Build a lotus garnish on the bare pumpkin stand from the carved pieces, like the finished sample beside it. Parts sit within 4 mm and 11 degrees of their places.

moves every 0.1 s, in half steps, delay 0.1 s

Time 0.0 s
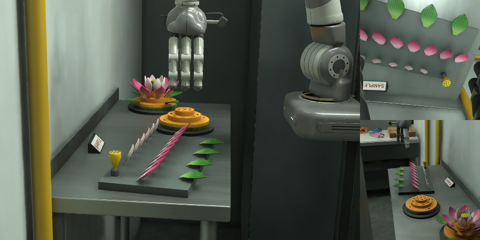C515 R507569628500600500500500400152t500408676i530590678m500590678r470590678e590473674

hold
Ri500503499r500503499
Ri500513494r500513494
Ri500520490r500520490
Ri500527483r500527483
Ri500521485r500521485
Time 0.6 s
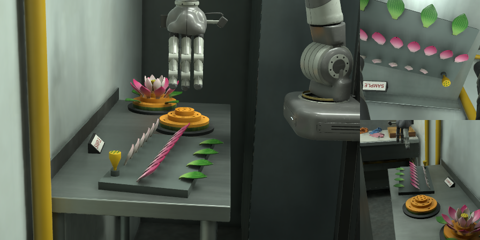C515 R507569628500600500500500400152t500407676i530610668m500590678r470610668e590473674

Ri500513489r500513489
Ri500507494r500507494
hold
hold
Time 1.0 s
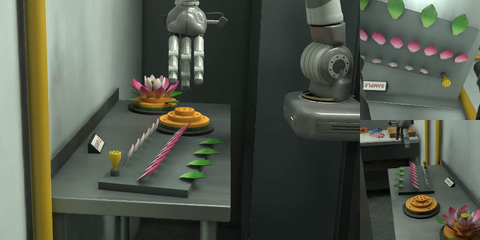C515 R507569628500600500500500400152t500407676i530624657m500590678r470624657e590473674

B495500498
B483500494
B471500490
B468500489
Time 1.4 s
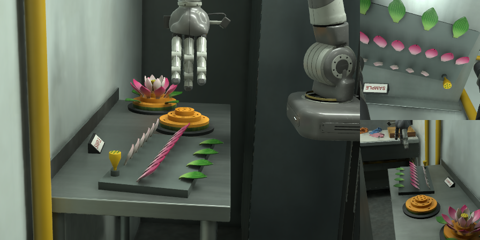C515 R513569630500600500499500400152t500407676i530625657m500590678r470625657e597473674

B477500492
hold
hold
hold
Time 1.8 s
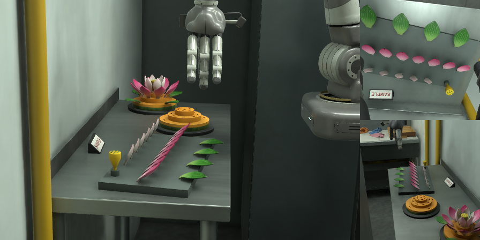C515 R518569631500600500497500400152t500407676i530625657m500590678r470625657e603473674

hold
hold
hold
R500496500t500502500m500498500
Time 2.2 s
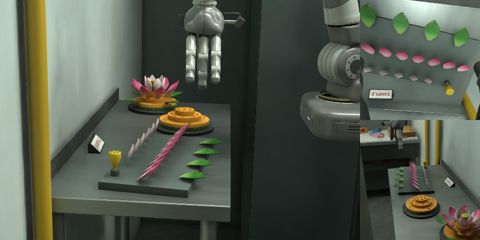C515 R518569631500600500497500400152t500408676i530625657m500590678r470625657e603473674

R500492500t500511500m500489500
R494492496t500512500m500488500
R486496494t500510499m500490499
R481500489t500508499m500490499
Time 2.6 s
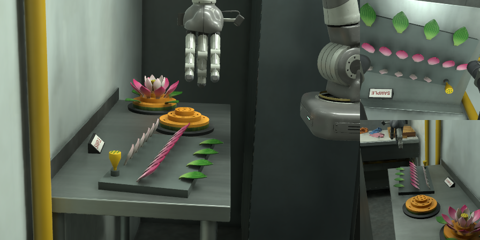C515 R517568630500600500497500400135t500419676i530625657m500577678r470625657e602473674

R478504488500498500500t500507500m500489500
R475506486500496500500t500507500m500488500
R472510485500496500500t500507500m500488500
R469512482500496500500t500507500m500488500
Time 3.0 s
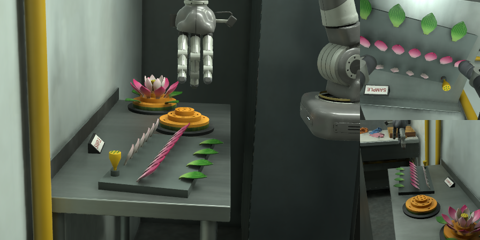C515 R510569627500600501500501400109t500429676i530625657m500561678r470625657e596475672

R465516480500494500500t500508499m500488500
R461518480498492501500t500508499m500488500
R458520479498490501500t500509500m500488500
R457520477499490503500t500509500m500488500
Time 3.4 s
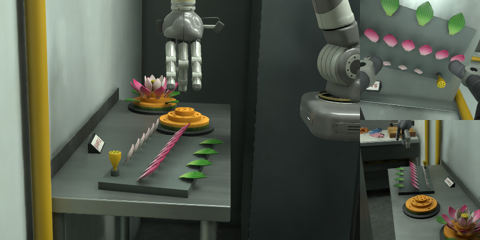C515 R503573623501600500505500400089t500436676i530625657m500548678r470625657e586478668

R456524475501490502500t500510500m500488500
R456526475500490500500t500510500m500488500
R454526476498490501500t500510500m500495500
R454526476498490501500t500511500m500495500
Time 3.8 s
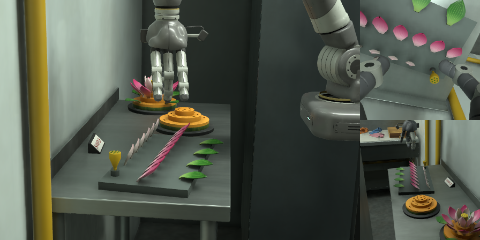C515 R491579616501600500514500401063t500449676i530625657m500535678r470625657e576485664

R457526477499490503500t500512500
R457528477499492503500t500512500m500498500
R457528477500490500500t500503500m500499500
R457528477500490500500t500506499i500497503m500488497r500497503
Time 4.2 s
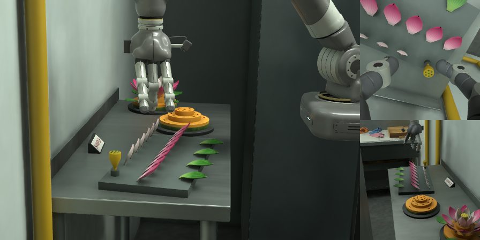C515 R483584612501600500521500402051t500459676i530625657m500533678r470625657e566492660

R460530478498492501500t500504500i500500501m500499500r500500501
R463528481499492503500t500505500m500503501
R464526482499492503500t500504500m500506501
R468526480498492501500
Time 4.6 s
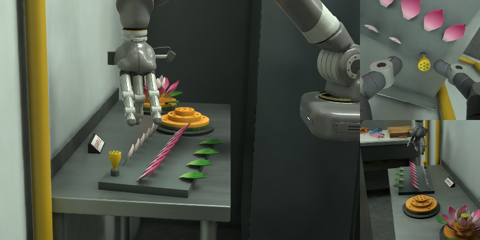C515 R473592607500600500528500404045t500464676i530624658m500532678r470624658e557501656

R471524483500492500500i500501499m500501500r500501499
R473522487
R476522488499496503500
R481522489
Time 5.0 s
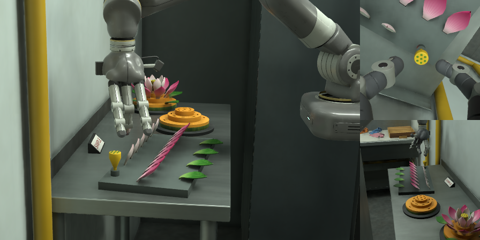C515 R468596604500600500531500405045t500465676i530623658m500533678r470623658e552508653

R485520492i500502498r500502498
R491520496
R494518496
R499514498
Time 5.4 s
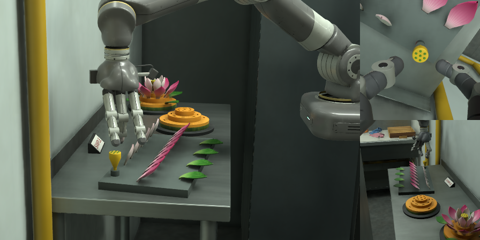C515 R466601602500600500531500405045t500465676i530623659m500533678r470623659e550512652

R500512500
R501510502
R500506500
R500502500
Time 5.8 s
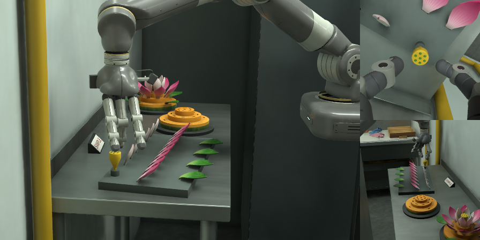C515 R466603602500600500531500405045t500465676i530623659m500533678r470623659e549512652

hold
hold
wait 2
R496504497
R494508496
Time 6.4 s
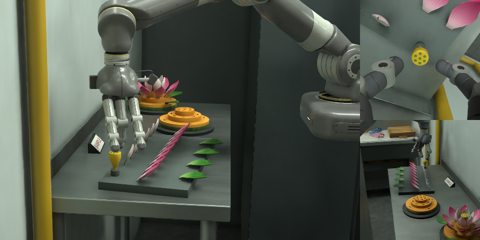C515 R466603602500600500531500405045t500465676i530623659m500533678r470623659e549513651

R495516498
R498522501
R500532500
R500536500t500504500i500502498m500496500r500502498
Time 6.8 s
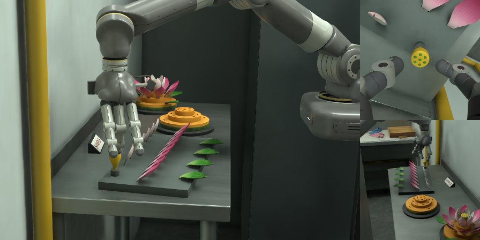C515 R465608602500600500531500405045t500465676i530623659m500533678r470623659e548515651

R500530500t500505500m500495500
R500518500500500500500t500505500m500495500
Rt500505500m500495500
Rt500505500m500495500
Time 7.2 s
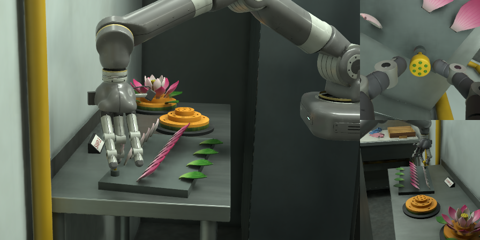C515 R465613602500600500531500405033t500471676i530622659m500527678r470622659e547517651

Rt500505500m500495500
Rt500505500m500495500
Rt500505500m500495500
Rt500501500i500502498m500497499r500502498
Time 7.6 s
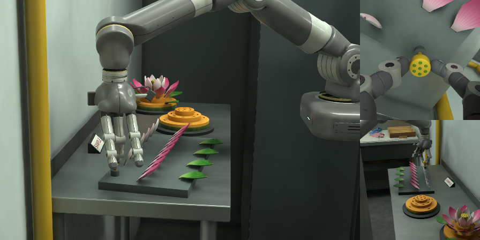C515 R465613602500600500531500405026t500475676i530622660m500524679r470622660e547517651

Rt500502499i500499501m500494498r500499501
Ri500496503r500496503
Rt500505499i500495504m500493498r500495504
Ri500495504r500495504
R500488500t500505499i500494504r500494504
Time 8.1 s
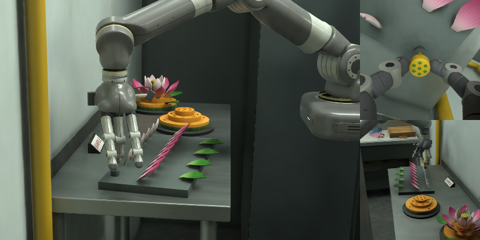C515 R465613602500600500531500405025t500474676i530617663m500523678r470617663e547517651

R501472502
R505450509
R506434521i500495503r500495503
R518432554i500494504r500494504
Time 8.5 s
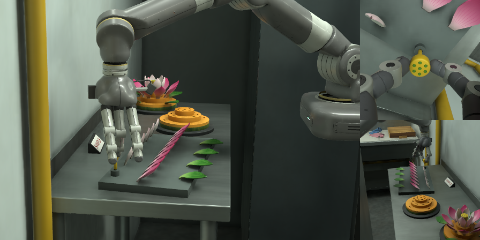C515 R465605603500600500532500405025t500475676i530611667m500523678r470611667e549512653

R528440587500498500500
R535450608499496498500
R538462615501496497500
R540474619502496499500
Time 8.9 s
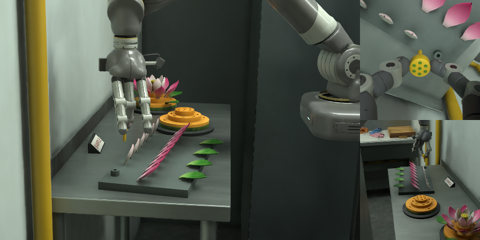C515 R473592626499600500534500406025t500475676i530606671m500523678r470606671e559496666

R542480622
R543484624501496497500
R540490623501496497500
R539494621501496497500
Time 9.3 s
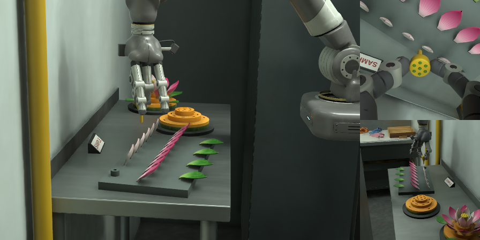C515 R482589653499600500537500407025t500475676i530606671m500523678r470606671e571485678

R542494622501496497500
R540496623502496499500
R540500623
R541504621500496500500
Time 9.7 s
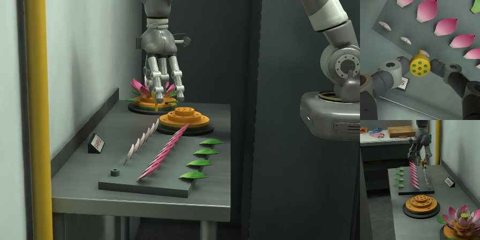C515 R491588680500600500539500408025t500475676i530606671m500523678r470606671e582479687

R541506621
R542506622502496499500
R539508621
R538512620502496499500
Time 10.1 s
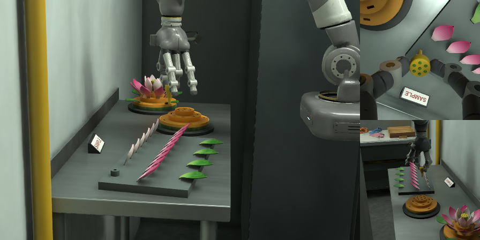C515 R500589707500600500542500409025t500475676i530606671m500523678r470606671e588477693

R539514617
R535516605500498500500
R530518590
R522526565
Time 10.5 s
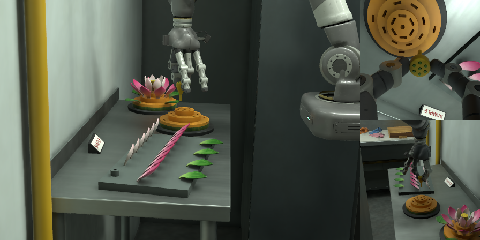C515 R507592728500600499544500410025t500475676i530606671m500523678r470606671e589478699

R515532539502500499500
R507530519
R500522504e487504497
R500512500
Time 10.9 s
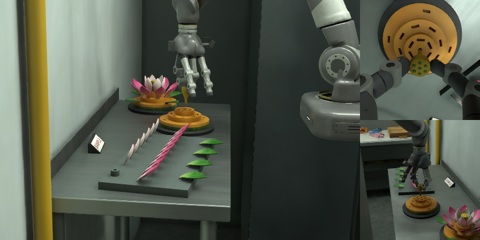C515 R510599736500600500544500410025t500475676i530606671m500523678r470606671e587479701

hold
hold
hold
R496500496502494499500
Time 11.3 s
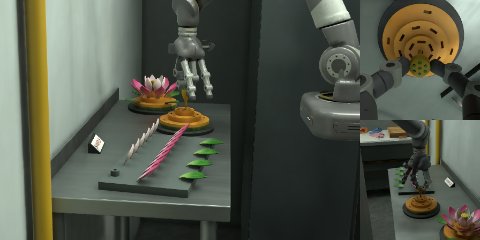C515 R510600736500600500544500410025t500475676i530606671m500523678r470606671e587479701

R494502492502490499500
R495504494
R499504498
R500506500
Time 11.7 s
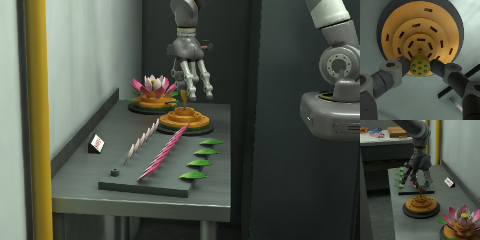C515 R509601735500600501548500412025t500475676i530606671m500523678r470606671e586479701

R500508500
R500512500
R500514500
hold
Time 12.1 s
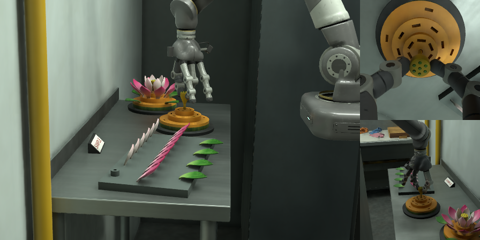C515 R509603735500600501548500412025t500475676i530606671m500523678r470606671e585480702

hold
R502500499
hold
R500502500
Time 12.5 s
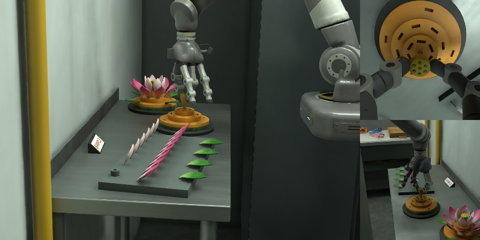C515 R509603735500600501548500412025t500475676i530606671m500523678r470606671e585480702

R500508500
R500512500t500504499m500495499
Rt500501500m500498500
Rt500499500m500501500
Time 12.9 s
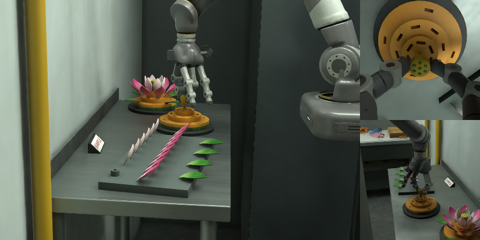C515 R509605735500600501548500412025t500475676i530606671m500523678r470606671e584480702

R500496500t500498500m500502500
R500494500t500496500m500503500
R500484500t500495500m500504500
R501472497499502498500t500497500i500509494r500509494
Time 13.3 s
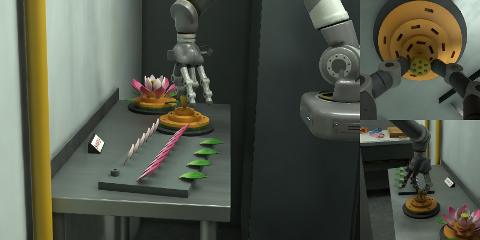C515 R509604735500600501548500412031t500472676i530606671m500526679r470606671e585480702

R506464481499510498500t500490499i500514490m500510499r500514490
R511462465500522500500t500486499i500514489m500514499r500514489
R516472452500550500500t500488500i500510492r500510492
R518484446500574500500i500506495m500507500r500506495
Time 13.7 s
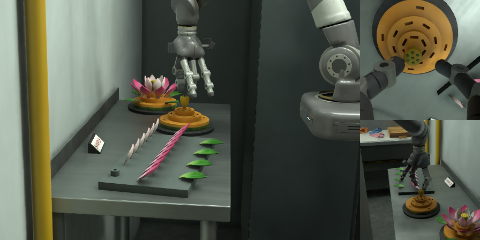C515 R511596730501600501536500407053t500461676i530619661m500537678r470619661e590477697

R514494448499584498500i500504497r500504497
R514498453499586498500
R515500454500586500500
R515502454500584500500
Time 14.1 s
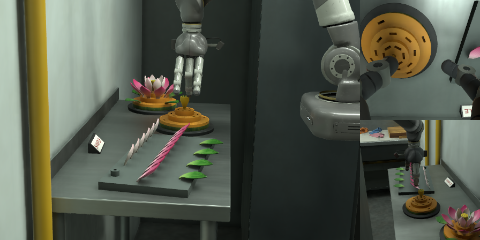C515 R515595717501600500464500407061t500457676i530625657m500541678r470625657e594475691

R515502454497584499500
R515502454497586499500
R513502455500586500500
R513504455500584500500
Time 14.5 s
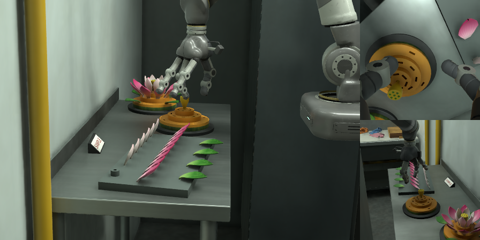C515 R518596707500600499415500448061t500457676i530625657m500541678r470625657e598473687

R513506455500582500500
R514506457500580500500
R516506456497582499500
R513508455498582501500
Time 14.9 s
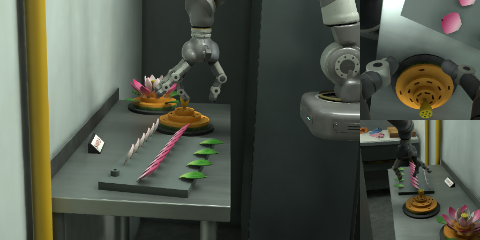C515 R521597697500600499400500509061t500457676i530625657m500541678r470625657e602472685

R512510458500580500500
R513510460500578500500
R513510460498578501500
R513512460498578501500
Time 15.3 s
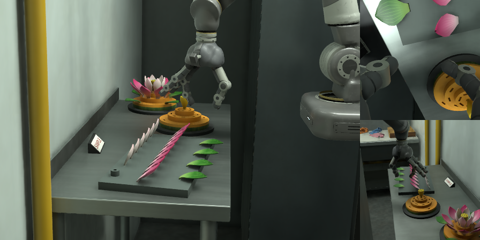C515 R523599689499600500419499559061t500457676i530625657m500541678r470625657e604472683

R513514460500578500500
R511516459500580500500
R511518461498580501500
R513522460498576501500
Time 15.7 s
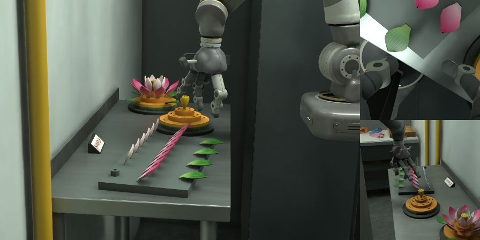C515 R526603679498600500475499597062t500457676i530625657m500541678r470625657e604472681

R513526460500572500500
R511536465500556500500
R507544474500536500500
R503538485498518501500
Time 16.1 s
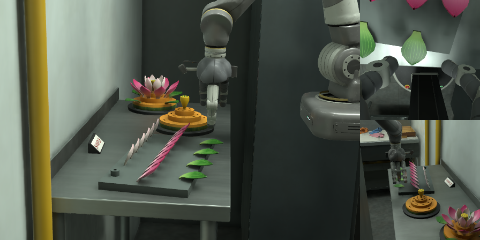C515 R529610672499600501515499599062t500457676i530625657m500541678r470625657e600473678

R502528495
R502514499
R501504502500500500500
hold
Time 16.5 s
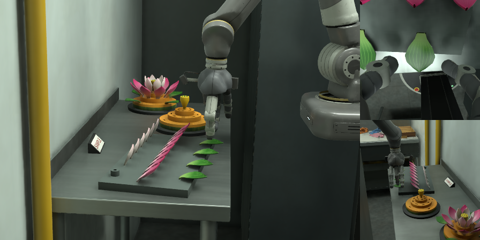C515 R529615671498600501520500598062t500457676i530625657m500541678r470625657e597474678

hold
R500512500
R500524500
R500530500
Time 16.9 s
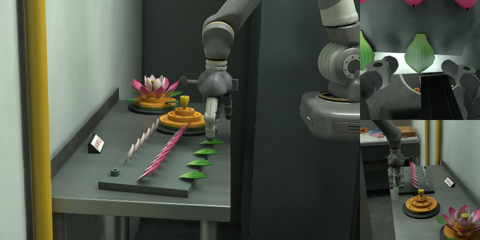C515 R529618671499600501520500598062t500457676i530625657m500541678r470625657e595474677

R500528500t500505500m500496500
R500522500m500495500
R500514500t500505500m500495500
Rt500506500m500495500
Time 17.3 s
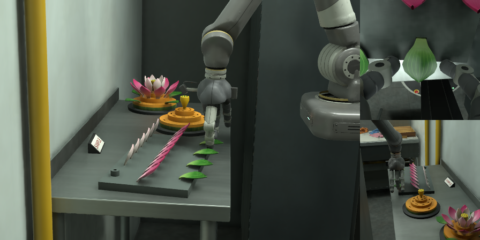C515 R529622671499600501520500598054t500461676i530625657m500537678r470625657e591476676

R500502500t500506500m500495500
Rt500506500m500495500
Rt500502500m500499500
Rt500503499i500497503m500495499r500497503
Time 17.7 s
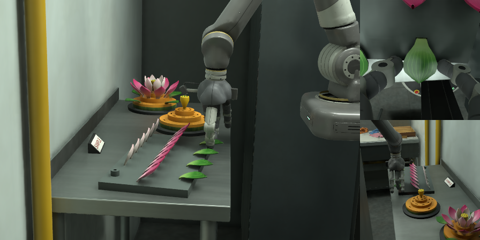C515 R529622670498600500520500598048t500464676i530625657m500535678r470625657e591476676

Ri500494505r500494505
Rt500504499m500494499
R500500500i500495504m500495499r500495504
R500488500i500495504r500495504
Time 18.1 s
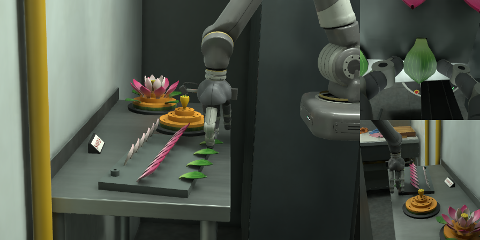C515 R529622671498600500520500598046t500464676i530618662m500533678r470618662e591476676

R501474502i500494504r500494504
R502458517500498500500
R501450538499496498500i500497502r500497502
R505456572499488498500i500498502r500498502
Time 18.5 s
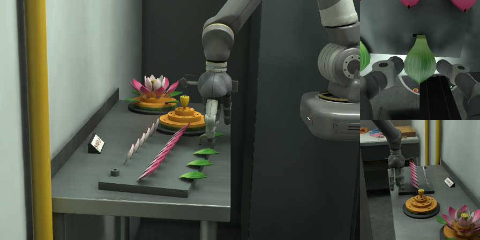C515 R529613676499600500517500599045t500465676i530612667m500533678r470612667e598473679

R507466602501478497500
R508474617501474497500
R507478624500472496500i500500499r500501499
R506482627500470496500
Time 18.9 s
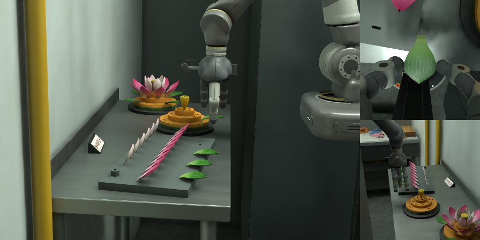C515 R531608699500600500500500600044t500465676i530611668m500533678r470611668e602472684

R508488626503470496500
R508492626503470496500i500500501r500499501
R509496623503470496500
R508502613502474499500
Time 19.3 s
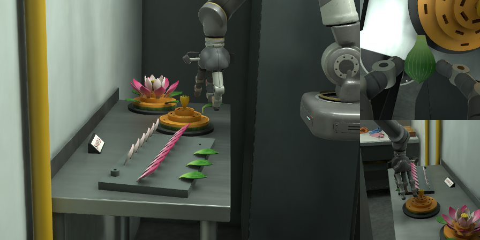C515 R533606727503600500477500597044t500465676i530612667m500533678r470612667e598474690

R508508595502482499500t500503499i500503497m500496499r500501499
R505520567502490499500
R501530542502496499500
R500530518i500497502r500499500
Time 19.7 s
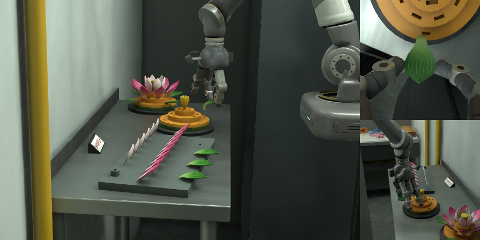C515 R534610743504600500468501595043t500466676i530614665m500533678r470612667e591477696

R500522504
R501512497
hold
hold
